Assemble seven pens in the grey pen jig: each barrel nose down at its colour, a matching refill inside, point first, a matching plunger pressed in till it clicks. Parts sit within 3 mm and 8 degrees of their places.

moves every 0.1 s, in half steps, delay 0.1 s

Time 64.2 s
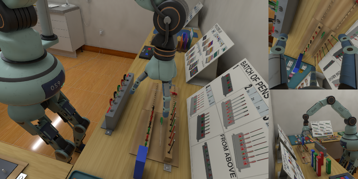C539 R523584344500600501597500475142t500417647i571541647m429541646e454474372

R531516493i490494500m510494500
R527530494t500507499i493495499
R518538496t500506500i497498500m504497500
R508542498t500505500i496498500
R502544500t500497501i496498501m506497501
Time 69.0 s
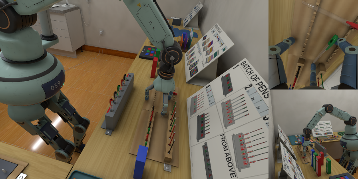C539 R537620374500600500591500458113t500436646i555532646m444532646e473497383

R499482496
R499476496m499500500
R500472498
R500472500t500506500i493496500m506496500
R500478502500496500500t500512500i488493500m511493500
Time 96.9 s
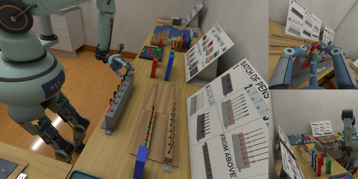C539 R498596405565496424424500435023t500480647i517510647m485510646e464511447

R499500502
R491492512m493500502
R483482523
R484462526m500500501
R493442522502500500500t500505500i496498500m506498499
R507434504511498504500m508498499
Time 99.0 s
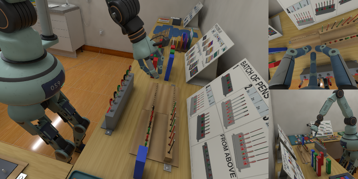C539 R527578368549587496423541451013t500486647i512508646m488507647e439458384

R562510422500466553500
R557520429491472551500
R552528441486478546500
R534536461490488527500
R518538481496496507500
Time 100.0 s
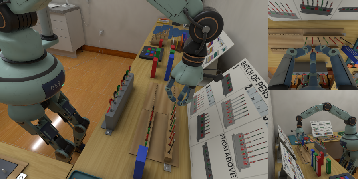C539 R544588345499600500430500429013t500486647i512508646m488507647e467492371

hold
hold
R502514501
R503528503
R502532501
R502530501
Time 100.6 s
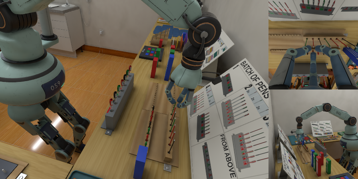C539 R544592345499600500430500429013t500486647i512508646m488507647e468494371

R500528500
R500524500
R500514500
R500504500
hold
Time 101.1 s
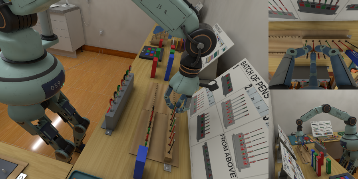C539 R544597345499600500430500429013t500486647i512508646m488507647e470497370

Rt500506500i496497500m504498500
hold
Rt500506500i496497500m504497500
Rt500506500i496497500m505497500
Ri496498500
Ri495497500m505497500
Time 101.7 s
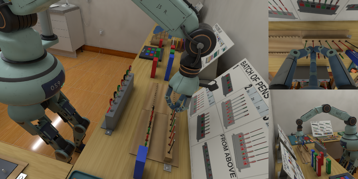C539 R544597345499600500430500429002t500492647i508505647m492505647e470497370

Rt500503498i496498498m504498498
Rm504498497
hold
R500496500
R500476500
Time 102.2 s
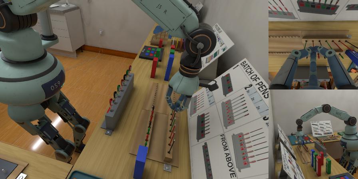C539 R544597345499600500430500429000t500494647i508504647m493504647e470497370

R498452500
R484436500
R463432498
R440428498
R423430497
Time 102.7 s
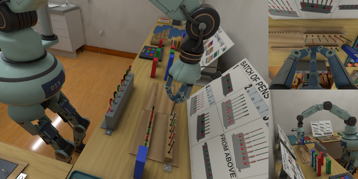C539 R541584345500600500430500429000t500494647i508504647m493504647e465487371

R415430497
R411434498
R407442497
R405450497
R407462497
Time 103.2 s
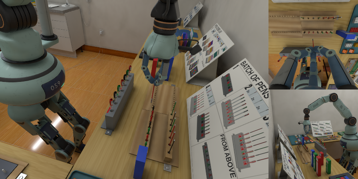C539 R518566345500600500430500429000t500494647i508504647m493504647e445465375

R409474497
R409484497
R411492498
R421498498
R438500498
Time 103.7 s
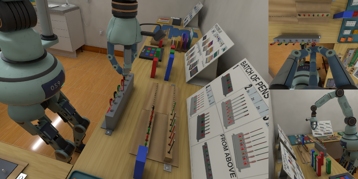C539 R493559344500600500430500429000t500494647i508504647m493504647e426452380

R465502498
R489502498
hold
hold
hold
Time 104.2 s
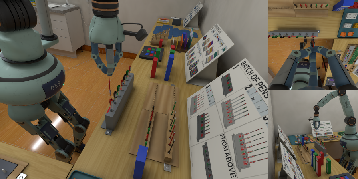C539 R484560343500600500430500429000t500494647i508504647m493504647e421450381

hold
Rt500501499i496499497m503499498
hold
hold
hold
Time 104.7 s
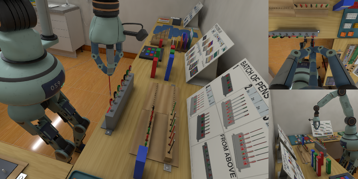C539 R484560343500600500430500429000t500493647i507504646m492504647e421450381

R501506498
R505512495
R505514497
R504514499
R500514500
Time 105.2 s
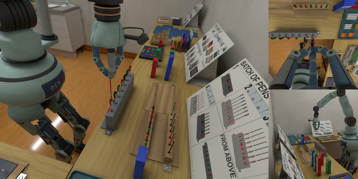C539 R485562343499600500430500429000t500493647i507504646m492504647e423451380

R498512500
R500506500
hold
hold
hold
hold
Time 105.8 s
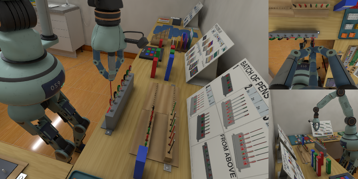C539 R485564343499600500430500429000t500493647i507504646m492504647e424451380

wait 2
R500492500
R500484500i497498499m504499498
R500480500
R498480500
R500488500
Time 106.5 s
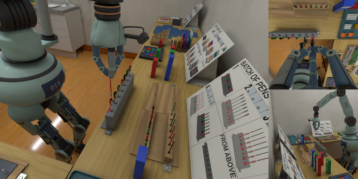C539 R485561343500600500430500429000t500493647i508504647m493505646e423450381

hold
hold
R500500500
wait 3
R500508502
R499514504
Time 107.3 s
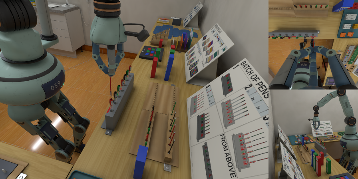C539 R485560343500600500430500429000t500493647i508504647m493505646e422450381

R499516504
R500514502
R500512500
R500512500i496499498m503498498
hold
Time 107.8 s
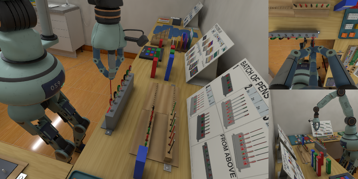C539 R485563344499600500430500429000t500493647i508504647m493505646e423451380

hold
hold
hold
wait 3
R500522500
R500544500
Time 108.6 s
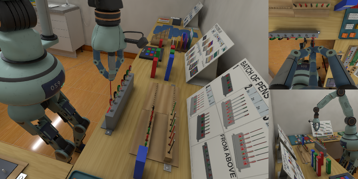C539 R485564344499600500430500429000t500493647i507504646m492504646e424451380

R500556500
R500560500
R500560500
R500556500
R498546500
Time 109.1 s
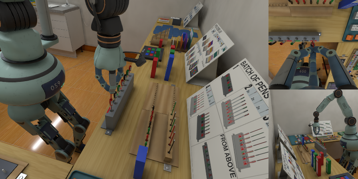C539 R485579343499600500430500429000t500493647i507504646m492504646e431455376

R500532500i498499498m502499499
R500516500t500501500i499500500m501500500
Rt500499500i501501500m499501500
Rt500496500i503502500m497502500
Rt500494500i504502500m495502500
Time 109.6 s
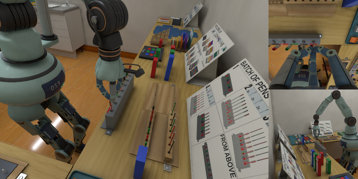C539 R485586343499600500430500429001t500493647i508505647m492505647e435458374

Rt500493500i505503500m495503500
Ri503502500m498501500
Rm499501500
hold
hold
R508480498500500498500
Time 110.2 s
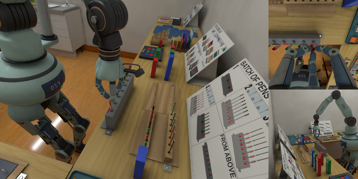C539 R485586343499600500430500429013t500485647i512507646m487507646e435458374

R522462497500502498500
R554470496500500500500
R585490493
R601500491502498501500
R603500491502498501500
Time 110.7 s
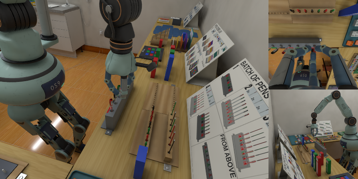C539 R496581342500600500430500429013t500485647i512508646m487507646e438460374

R601498491
R601498491500500500500
R601498491
R601500491499500496500
R595506492497502497500
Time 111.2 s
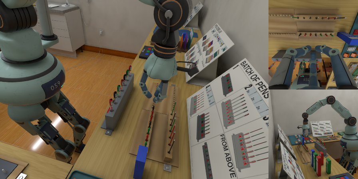C539 R523580340498600501430499428013t500485647i512508646m487507646e455475370

R586514492
R558530495
R530540497
R510526498499500496500
R502508500
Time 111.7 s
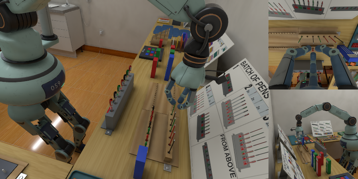C539 R542586338498600500430499429013t500485647i512508646m487507646e467493368

hold
hold
hold
hold
hold
R500516500
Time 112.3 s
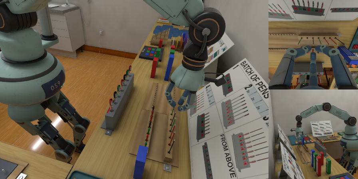C539 R542587338500600500430500429013t500485647i512508646m487507646e466492368

R502532500
R501534498
R501530498
R500528500
R500526500
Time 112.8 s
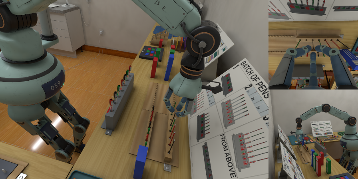C539 R542595338500600500430500429013t500485647i512508646m487507646e468496367

R500514500
R500504500
hold
Rt500505500i497498500m504498500
hold
Rt500505500i496498500m504498500
